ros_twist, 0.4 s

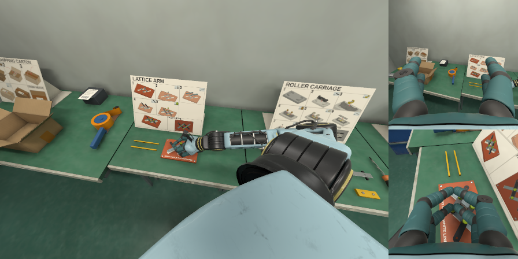R 424 -189 75, 67 47 -57, 57 -82 0, 0, tips 19 -5 130, 19 8 130, -19 7 130, -19 -7 130. L 376 375 540, 84 -55 -7, -55 -84 -1, 112, tips 19 66 131, 19 -66 131, -19 -66 131, -19 66 131. Base. Head -38 51. Camera 110 -47 628, 49 -39 -78, -62 -78 0

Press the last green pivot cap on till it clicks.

right_twist: {linear: {x: 0.006, y: 0.006, z: -0.037}, angular: {x: 0.00, y: 0.00, z: 0.00}}
right_gripper: {position: 0.000}
right_thumb: {thumb_x: 0.000, thumb_y: 0.000, thumb_z: 0.000}
right_index: {index_x: 0.000, index_y: 0.000, index_z: 0.000}
right_middle: {middle_x: 0.000, middle_y: 0.000, middle_z: 0.000}
right_ring: {ring_x: 0.000, ring_y: 0.000, ring_z: 0.000}
left_twist: {linear: {x: 0.000, y: 0.000, z: 0.000}, angular: {x: 0.00, y: 0.00, z: 0.00}}
left_gripper: {position: 0.112}
left_thumb: {thumb_x: 0.000, thumb_y: 0.000, thumb_z: 0.000}
left_index: {index_x: 0.000, index_y: 0.000, index_z: 0.000}
left_middle: {middle_x: 0.000, middle_y: 0.000, middle_z: 0.000}
left_ring: {ring_x: 0.000, ring_y: 0.000, ring_z: 0.000}
cmd_vel: {linear: {x: 0.000, y: 0.000}, angular: {z: 0.000}}
head: {pan: 0.00, tilt: 0.00}
